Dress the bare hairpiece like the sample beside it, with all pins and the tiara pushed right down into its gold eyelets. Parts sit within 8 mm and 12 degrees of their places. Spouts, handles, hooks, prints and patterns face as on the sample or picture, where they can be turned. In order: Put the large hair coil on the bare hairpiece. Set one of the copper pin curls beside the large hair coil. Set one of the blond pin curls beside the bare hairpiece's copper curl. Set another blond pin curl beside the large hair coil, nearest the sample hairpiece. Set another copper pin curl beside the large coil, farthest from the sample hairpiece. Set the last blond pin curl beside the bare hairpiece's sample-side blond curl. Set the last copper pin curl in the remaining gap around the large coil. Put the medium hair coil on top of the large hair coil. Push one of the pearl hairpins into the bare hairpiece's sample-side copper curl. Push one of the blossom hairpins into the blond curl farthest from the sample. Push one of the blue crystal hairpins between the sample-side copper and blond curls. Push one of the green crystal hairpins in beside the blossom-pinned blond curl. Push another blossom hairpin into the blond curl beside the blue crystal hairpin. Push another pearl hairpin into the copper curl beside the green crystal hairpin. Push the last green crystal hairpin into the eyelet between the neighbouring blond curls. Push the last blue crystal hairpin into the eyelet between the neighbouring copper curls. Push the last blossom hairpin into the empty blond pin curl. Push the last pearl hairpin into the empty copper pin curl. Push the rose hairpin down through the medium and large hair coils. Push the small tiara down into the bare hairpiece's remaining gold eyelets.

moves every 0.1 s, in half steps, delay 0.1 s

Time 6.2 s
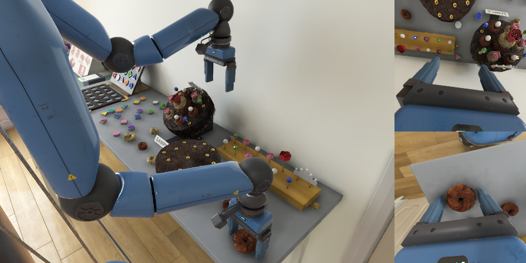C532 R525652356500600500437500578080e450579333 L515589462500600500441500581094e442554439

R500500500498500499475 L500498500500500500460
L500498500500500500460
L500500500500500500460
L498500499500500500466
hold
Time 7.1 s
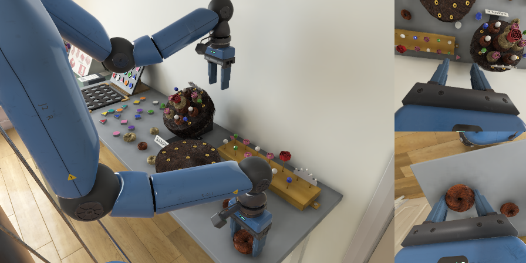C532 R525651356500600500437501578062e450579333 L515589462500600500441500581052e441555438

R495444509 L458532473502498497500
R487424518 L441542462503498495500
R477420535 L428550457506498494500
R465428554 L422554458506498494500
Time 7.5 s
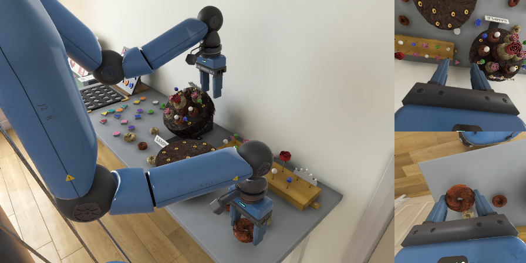C532 R525641359501600500437501578062e448579333 L506595457503600502441500581052e432563434

R456446569 L421558464
R450464580 L420560473502498497500
R448478588 L420562482
R447484589 L417562490
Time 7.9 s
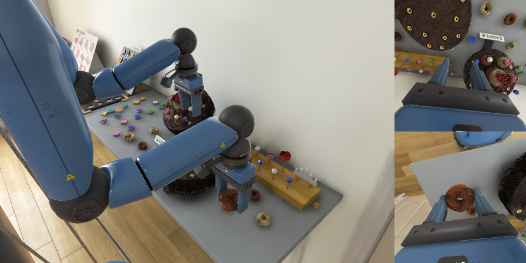C532 R514628375501600499437501578062e447579333 L487609448507600505439500580052e406576425

R447486589 L417562499500498500500
R447488589 L416562508
R447488589 L416560520498498503500
R447486589 L416560527497498505500
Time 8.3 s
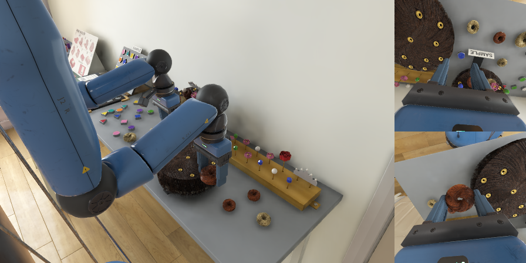C532 R504625392501600499437501578062e449579336 L471621448507600505439500579052e392579422

R447488589 L420560536497498505500
R449492586 L423556543497498505500
R457508572 L428552543497498505500
R468528553 L436546541497498505500
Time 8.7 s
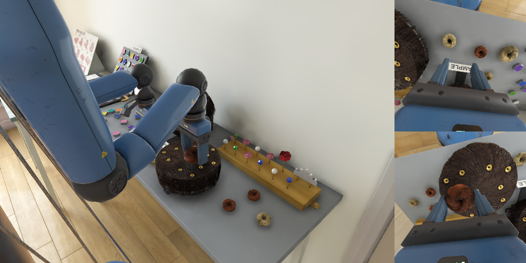C532 R491622413501600499437501578062e453578346 L451636457503600502437500578052e378579417

R483536529 L453534532497500505500
R495530509 L470520519498500503500
R501518498 L486510508
hold
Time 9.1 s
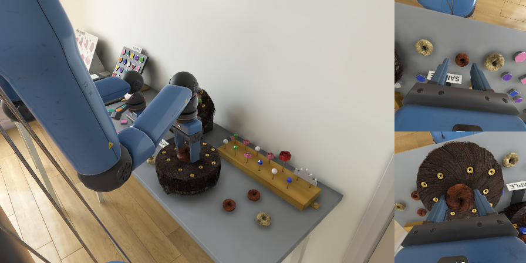C532 R488629419500600499437501578062e453578347 L442642463500600500437501578052e378579416

hold
hold
L501510503
L501522503
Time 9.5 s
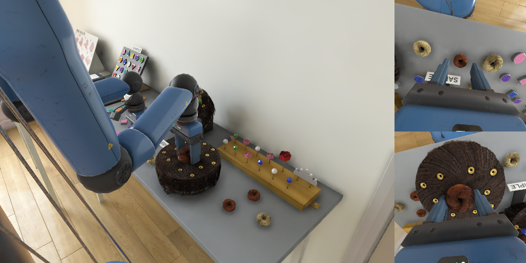C532 R488629418501600500437501578062e453578347 L442643463500600500437500578052e378579416

L502530501
L502532501
L500530500
L498524499
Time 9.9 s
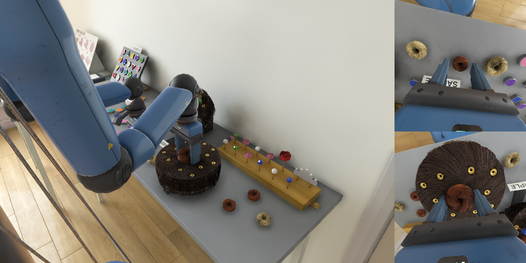C532 R488629418500600500437501578062e453578347 L442650464500600500437500578052e379579417

L500512500
hold
hold
hold
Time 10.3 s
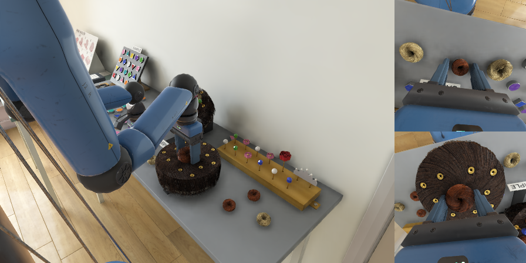C532 R488629418501600500437501578062e453578347 L442652464500600500437500578052e379579417

R500500500500500500513 L500500500500500500479
hold
hold
hold
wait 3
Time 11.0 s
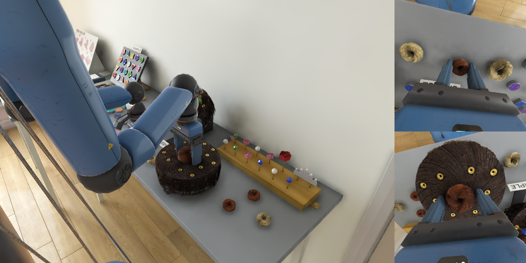C532 R488629418501600500437501578075e453578347 L442652464500600500437500578036e379579417

hold
R500492500 L501492498
R500480500 L501478498
R505462496 L502458497
R512442491 L509436493
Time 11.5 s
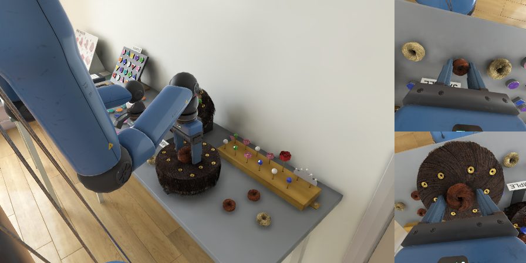C532 R488627418500600500437501578075e453578347 L442649464500600500437500578036e378579416

R530448474 L523426486
R556478449 L543424475
R574508435499500502500 L561436464499500502500
R580524432 L575456456
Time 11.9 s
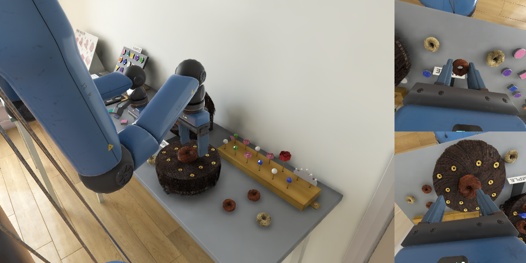C532 R497619411500600500437500578075e454578345 L449633460500600500437500578036e382579419

R580532432 L583474451
R579534433 L585484451
R578534432 L586488449
R578534432 L585488448
